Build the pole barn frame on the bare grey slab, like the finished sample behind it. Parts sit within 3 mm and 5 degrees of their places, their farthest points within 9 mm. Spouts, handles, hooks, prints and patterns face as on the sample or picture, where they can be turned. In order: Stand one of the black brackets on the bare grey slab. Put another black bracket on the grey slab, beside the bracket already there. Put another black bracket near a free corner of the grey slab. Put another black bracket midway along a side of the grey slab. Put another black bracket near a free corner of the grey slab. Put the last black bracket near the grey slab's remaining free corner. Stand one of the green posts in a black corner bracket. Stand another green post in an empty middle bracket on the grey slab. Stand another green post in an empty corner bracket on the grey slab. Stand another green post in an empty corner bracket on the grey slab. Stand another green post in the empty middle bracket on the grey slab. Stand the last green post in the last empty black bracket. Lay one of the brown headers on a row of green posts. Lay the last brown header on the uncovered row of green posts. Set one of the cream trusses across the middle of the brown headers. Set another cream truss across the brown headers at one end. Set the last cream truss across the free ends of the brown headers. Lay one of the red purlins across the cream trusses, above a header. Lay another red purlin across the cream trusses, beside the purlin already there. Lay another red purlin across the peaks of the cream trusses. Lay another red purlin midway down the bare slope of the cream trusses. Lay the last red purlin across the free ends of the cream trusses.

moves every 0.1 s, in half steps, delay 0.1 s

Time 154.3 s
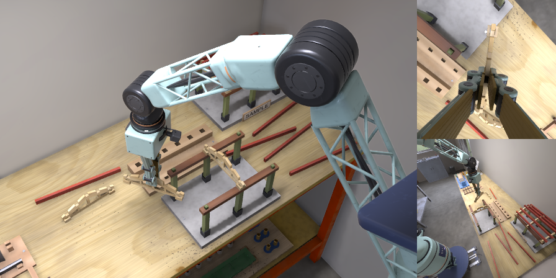C549 R468792472499600500461500408007e553641422

R563460499500538497500
R562462500498538496500
R560464499498538496500
R560472499498538496500
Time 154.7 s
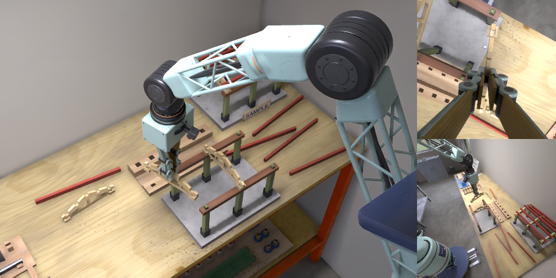C549 R481784472499600500437500423007e565634419

R556484498500536497500
R547506500500530497500
R534522500500522497500
R519528501500512497500
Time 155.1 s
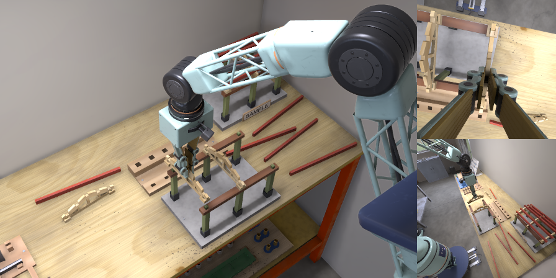C549 R491784472500600500421500439007e571631418

R507524500
R503514500
hold
hold
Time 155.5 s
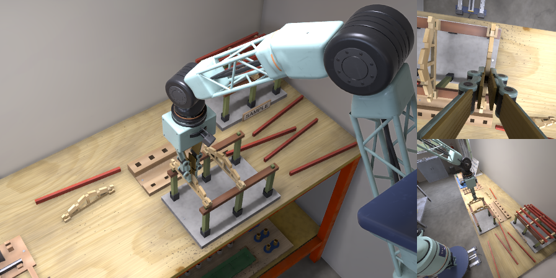C549 R493788472501600500420500440007e570632419

hold
R497504500
R494508501500500503500
R497508500
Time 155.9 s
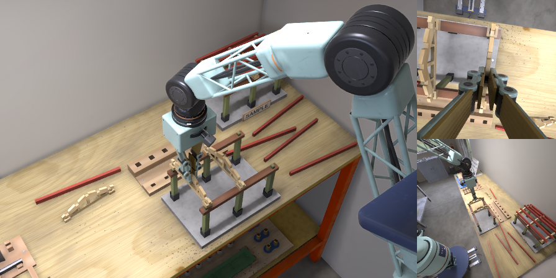C549 R492789472500600500420500440007e569632419

R500506500
R500508500
R500510500
R500512500
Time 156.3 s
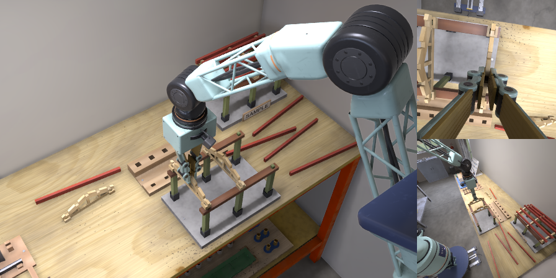C549 R492790472500600500420500440007e569633419

R500514500
R500516500
R500516500
R501512498
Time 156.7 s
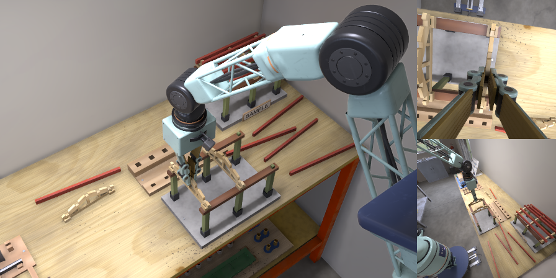C549 R492792472500600500420500440007e568633420

hold
hold
hold
R500508500500500500514
hold
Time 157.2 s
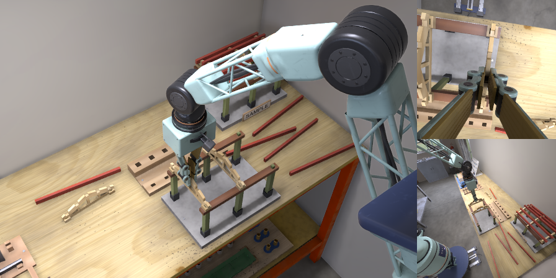C549 R492793472500600500420500440007e567634420

hold
hold
hold
hold
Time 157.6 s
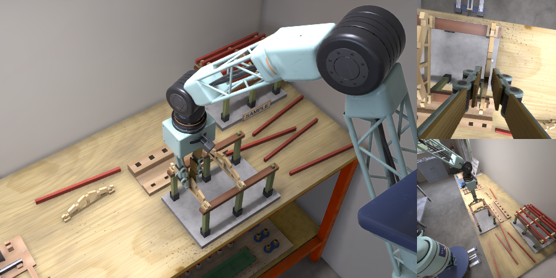C549 R492794472500600500420500440021e567634421

R500496500
R500484500
R500468500
R499450502500502500500
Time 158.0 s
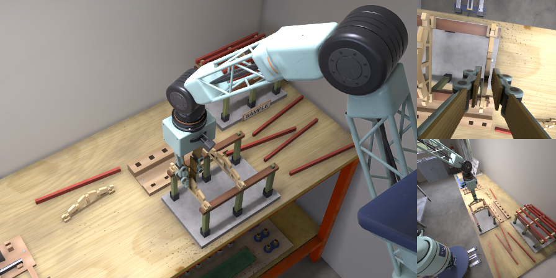C549 R492790472500600500420500440021e569633419

R494440501500504500503
R478444504500512500500
R459462505500520500500
R439490510498530499500
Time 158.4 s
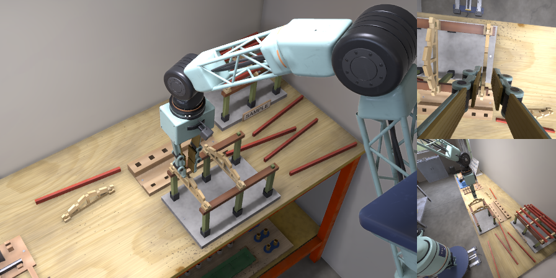C549 R488779472499600500415499447024e571631417

R427510509498536499500
R420526511500540500500
R421532510500540500500
R423536511502540501500
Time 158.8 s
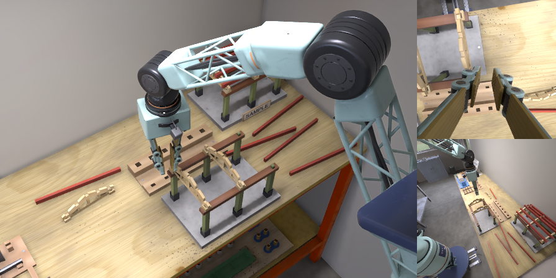C549 R472783475501600499404501472024e558638422

R420540511500540503500
R421538510502540504500
R422536512502540504500
R421536510502540504500
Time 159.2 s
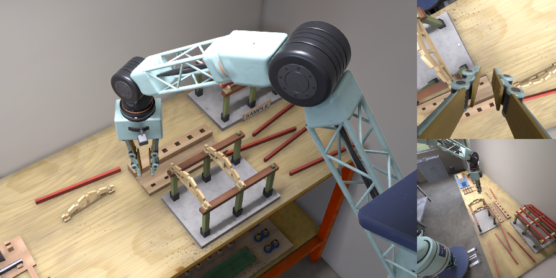C549 R456790477501600500400501501024e544648426

R420538511500540503500
R421538510500540503500
R421538510502540504500
R423536511502540504500
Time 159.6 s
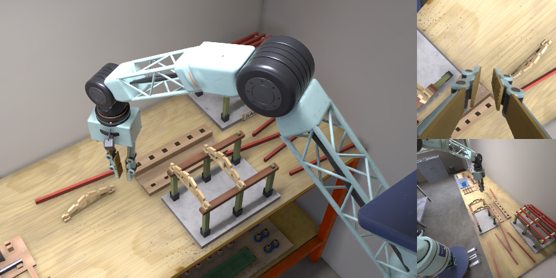C549 R439798479502600499405502530024e531660430

R423536511502540504500
R422540512502540504500
R421540510502538504500
R423548511502538504500
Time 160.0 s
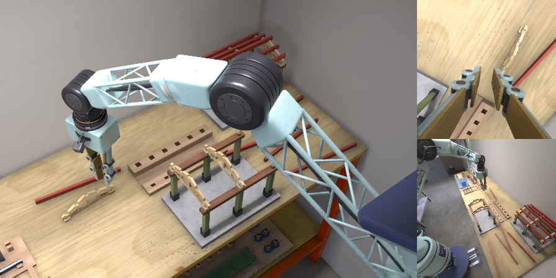C549 R423805481502600499418502557024e519674433

R426560510502538504500
R440568508500530503500
R456568506502522504500
R478552504501512506500
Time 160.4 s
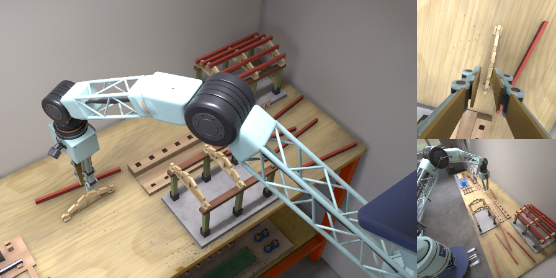C549 R411818483502600499432502574024e507689436

R490534500
R498516503
hold
R500500500502500501500
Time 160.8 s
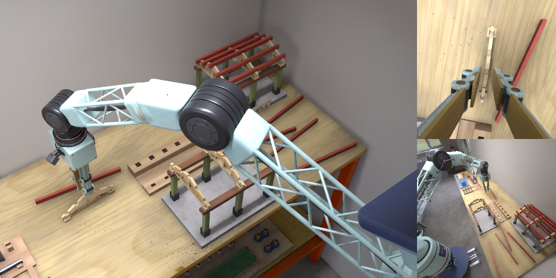C549 R409823483500600499434501575024e506691437

hold
hold
R500512500
R500528497
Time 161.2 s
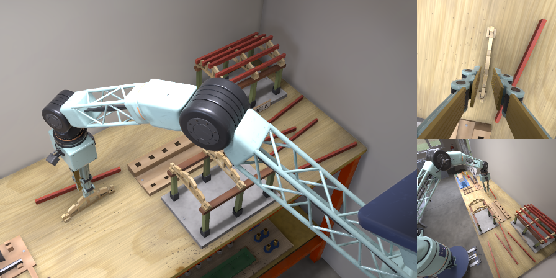C549 R409823483500600500434500575024e506691437

R500544497
R500548500
R500540500
R500526500
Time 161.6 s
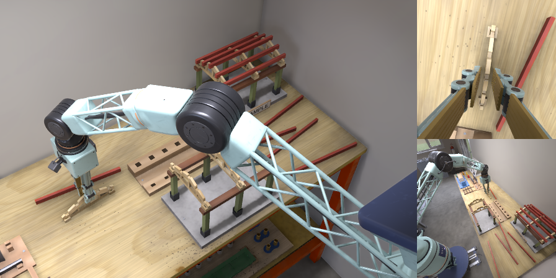C549 R409833483501600500434501575024e504695438

hold
hold
R500500500
R500500500500500500476
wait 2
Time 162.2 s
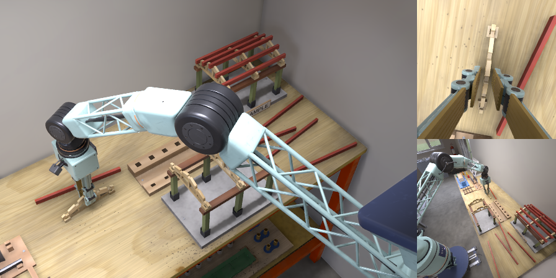C549 R409834483500600500434500575024e504696438

hold
hold
hold
hold
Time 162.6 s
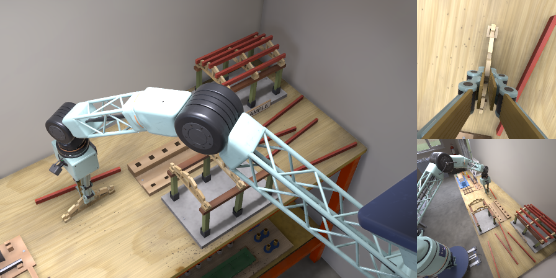C549 R409834483500600500434500575007e504696438

hold
R500484500
R500464500
R500430500
R500408500
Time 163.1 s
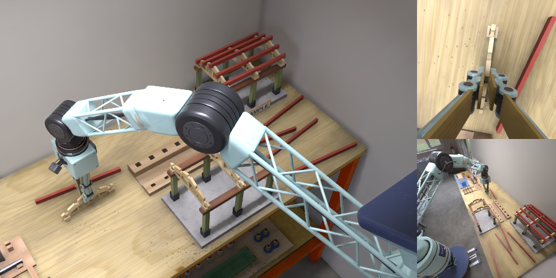C549 R409829483500600500434500575007e506692437

R500390500
R500386500
R504386501
R512388504498496499500
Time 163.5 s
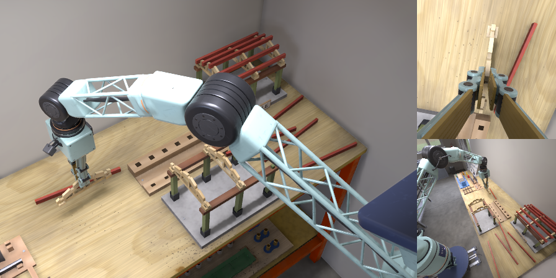C549 R409806483499600500434499575007e511682434

R536398509498488499500
R562410513498480499500
R586432518498474499500
R600448518500470497500
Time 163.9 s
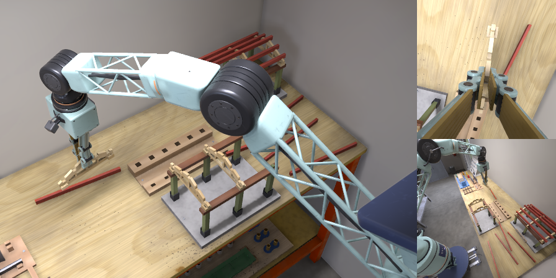C549 R418785485499600500426499568007e523668433

R608466521500466497500
R612472522499464494500
R614480523499464494500
R614484523499464494500
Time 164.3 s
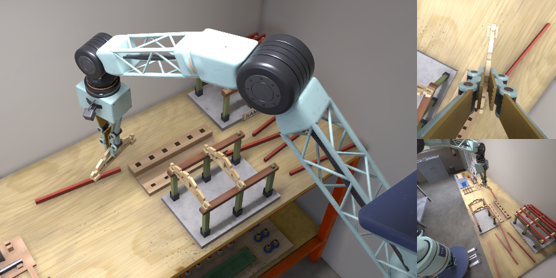C549 R441778489498600500412498547007e541653432

R614484523501466496500
R611484524501466496500
R614484523499464494500
R614484523499464494500
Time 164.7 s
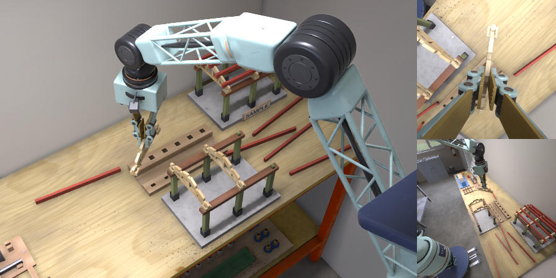C549 R465775494498600500403498523007e557643431

R614484523498464496500
R614484523500464497500
R613486525501464496500
R614484523501464496500
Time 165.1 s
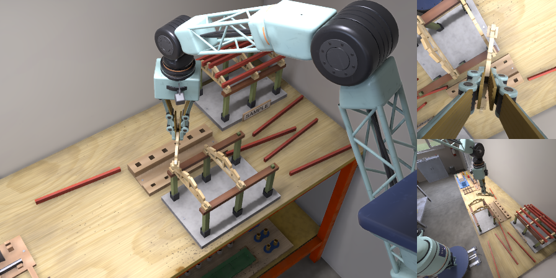C549 R489771499498600500400498496007e572634429

R614484523501466496500
R614484523501466496500
R613486525501464496500
R613492525499464494500
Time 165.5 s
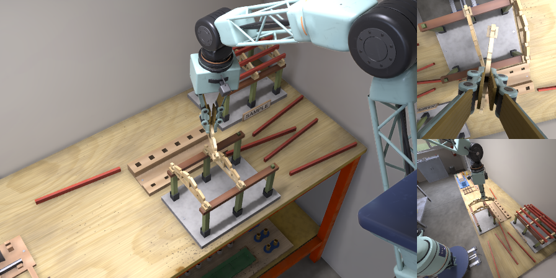C549 R513768503498600500404498471007e587628426

R616502525499464494500
R611516524501466496500
R596540520502470494500
R574564517502476494500
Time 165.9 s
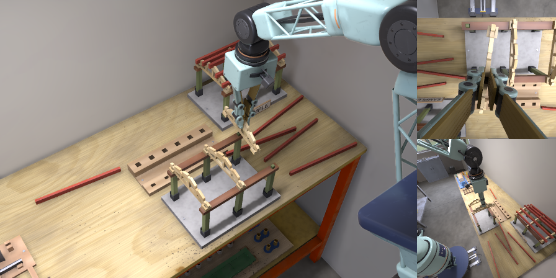C549 R536770508498600499415498448007e597626426

R545578510502486494500
R521576505502494497500
R504556501
R499536502
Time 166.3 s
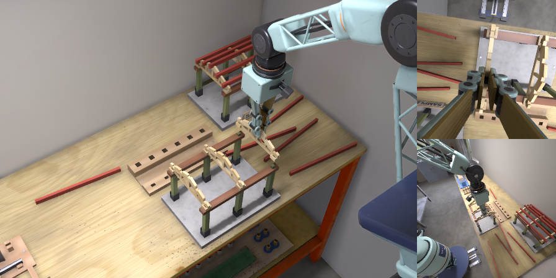C549 R545785510500600500420500440007e595628432

R498516499500500500500
hold
R500500500
hold
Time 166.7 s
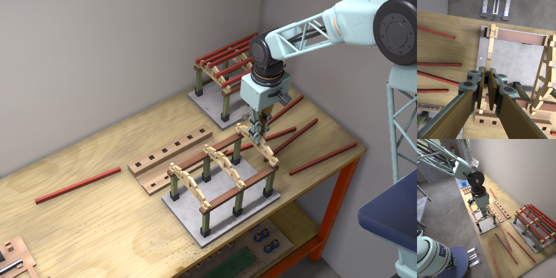C549 R544788510500600500420500440007e594629433

hold
R498506499
R498514499
R497516500
R500512500
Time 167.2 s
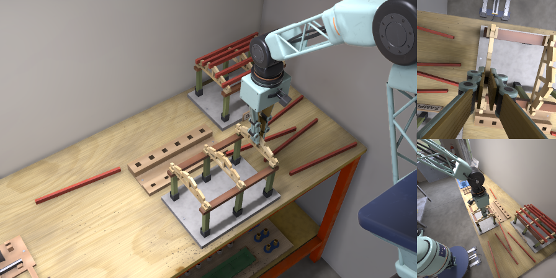C549 R544790510500600500420500440007e593629434

R500510500
R500512500
R500516500
R500516500
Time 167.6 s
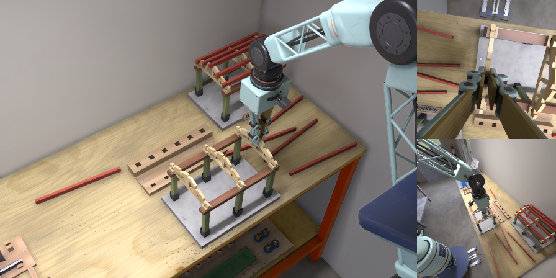C549 R544792510500600500420500440007e593630436

R499512502
hold
hold
hold
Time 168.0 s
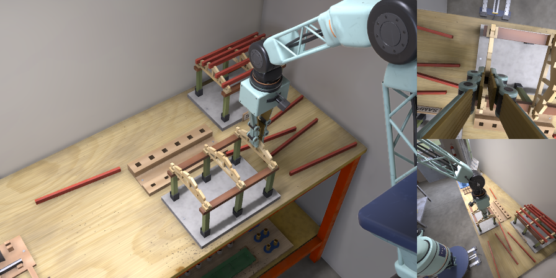C549 R544793510500600500420500440007e592630436

R500508500500500500514
hold
hold
hold
hold
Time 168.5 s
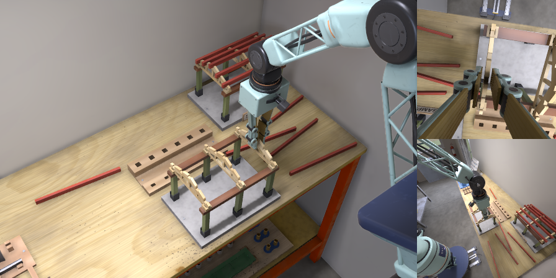C549 R544794510500600500420500440021e592631436

R501498498
R500492500
R500478500
R500460500
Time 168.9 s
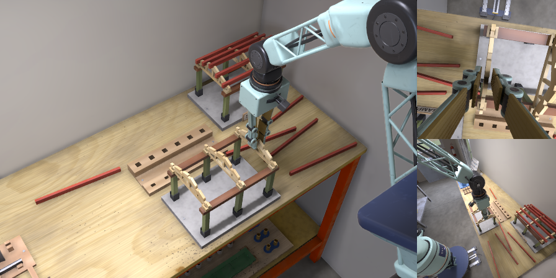C549 R544792510500600500420500440021e593630435

R500444500
R501438506500494500504
R501440516498484499500
R503456527498474499500
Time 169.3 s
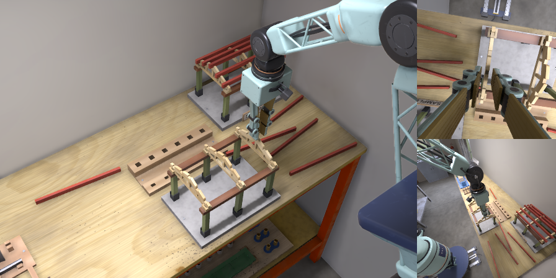C549 R544779511500600501423500436025e597627430

R504478535498466499500
R505498538500464500500
R505510541500462500500
R503516540500462500500
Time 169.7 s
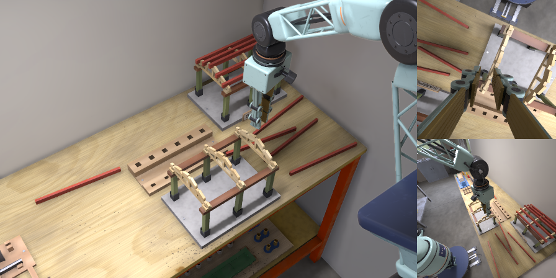C549 R545777519500600500442500419025e596629434

R503522540501460498500
R505526541503462500500
R506528539503462500500
R506530539502462501500
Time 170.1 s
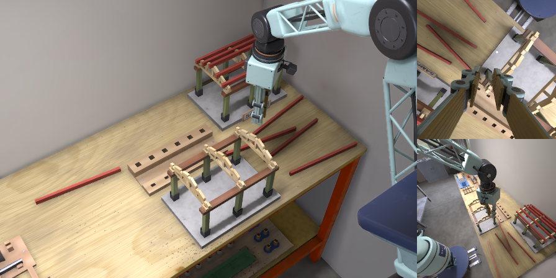C549 R546782527500600499468500405025e594633442

R503532540502462501500
R503534540503462500500
R503536540503462500500
R503538540503462500500
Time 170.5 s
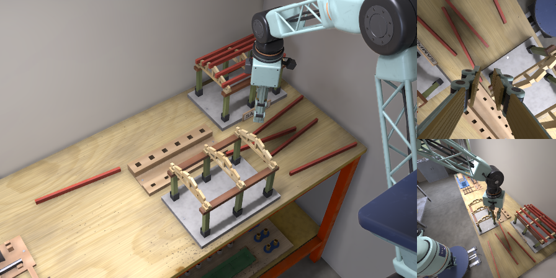C549 R547789536500600499496499400025e592637451

R508542540502462501500
R505548538502462501500
R503552540502462501500
R503562540503462500500
